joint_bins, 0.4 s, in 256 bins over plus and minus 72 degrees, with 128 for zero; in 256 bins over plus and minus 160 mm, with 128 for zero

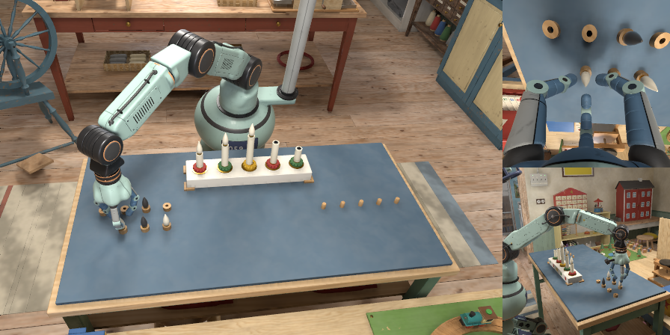R joints 39 43 58 8 70 -105, 486 -395 76, 0 0 -100, 43 90 0, 34, tips 0 -25 147, 21 13 147, -22 12 147. Torso joints 162. Base. Camera 1191 -202 913, -71 16 -69, 16 99 6

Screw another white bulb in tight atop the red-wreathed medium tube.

127 131 131 128 123 128 18 128 137 127 120 123 128 136 124 127 128 128 128 128
